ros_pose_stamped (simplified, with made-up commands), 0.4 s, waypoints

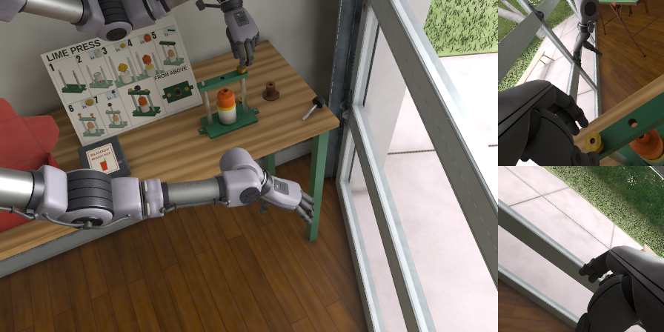R 622 23 63, 0 0 -100, 100 0 0, 96, tips 15 -12 123, 26 105 124, 5 106 125, -16 106 122, -40 102 103. L 532 454 222, 0 0 -100, -41 91 0, 33, tips 17 -23 124, 23 -71 125, 5 -70 125, -11 -40 61, -28 -39 55. Base. Camera 566 -571 961, -3 64 -77, 100 -4 -7
right_pose: {position: {x: 0.6220, y: 0.0233, z: 0.0634}, orientation: {x: -0.707, y: -0.707, z: 0.000, w: 0.000}}
right_gripper: {position: 0.0960}
right_thumb: {thumb_x: 0.0150, thumb_y: -0.0121, thumb_z: 0.1231}
right_index: {index_x: 0.0259, index_y: 0.1054, index_z: 0.1244}
right_middle: {middle_x: 0.0050, middle_y: 0.1063, middle_z: 0.1253}
right_ring: {ring_x: -0.0161, ring_y: 0.1062, ring_z: 0.1217}
right_little: {little_x: -0.0397, little_y: 0.1020, little_z: 0.1032}
left_pose: {position: {x: 0.5322, y: 0.4536, z: 0.2221}, orientation: {x: 0.212, y: -0.977, z: 0.001, w: 0.001}}
left_gripper: {position: 0.0329}
left_thumb: {thumb_x: 0.0169, thumb_y: -0.0227, thumb_z: 0.1243}
left_index: {index_x: 0.0227, index_y: -0.0714, index_z: 0.1252}
left_middle: {middle_x: 0.0050, middle_y: -0.0699, middle_z: 0.1249}
left_ring: {ring_x: -0.0114, ring_y: -0.0401, ring_z: 0.0613}
left_little: {little_x: -0.0275, little_y: -0.0394, little_z: 0.0547}
base: {forward: 0.0000, left: 0.0000, turn_left: 0.000}

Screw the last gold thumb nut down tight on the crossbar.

right_pose: {position: {x: 0.6219, y: 0.0233, z: 0.0635}, orientation: {x: -0.707, y: -0.707, z: 0.000, w: 0.000}}
left_pose: {position: {x: 0.5409, y: 0.4796, z: 0.2208}, orientation: {x: 0.357, y: -0.934, z: 0.001, w: 0.002}}
left_gripper: {position: 0.0375}
left_thumb: {thumb_x: 0.0149, thumb_y: -0.0205, thumb_z: 0.1238}
left_index: {index_x: 0.0226, index_y: -0.0731, index_z: 0.1252}
left_middle: {middle_x: 0.0050, middle_y: -0.0732, middle_z: 0.1248}
left_ring: {ring_x: -0.0114, ring_y: -0.0401, ring_z: 0.0653}
left_little: {little_x: -0.0272, little_y: -0.0374, little_z: 0.0596}
base: {forward: 0.0007, left: 0.0000, turn_left: 0.000}
